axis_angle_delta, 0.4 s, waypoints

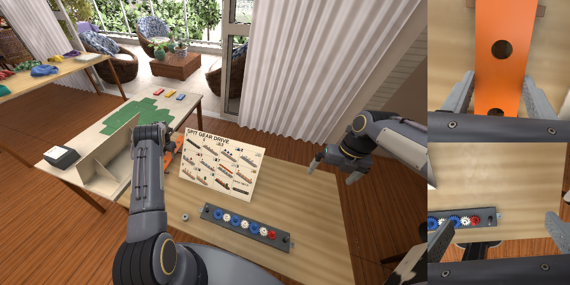R 482 -237 1122, 0 0 -100, 0 -100 0, 110. L 561 516 829, 0 0 -100, 3 -100 0, 56. Base. Camera 51 30 1596, 66 24 -71, 35 -94 0

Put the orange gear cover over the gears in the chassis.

right position: 0.0 0.0 0.0; rotation: 0.75 0.67 0.01 0.1
left position: -5.9 -5.8 12.0; rotation: 0.00 0.01 1.00 19.8; gripper: 4.6
base: 0.0 0.0 0.0
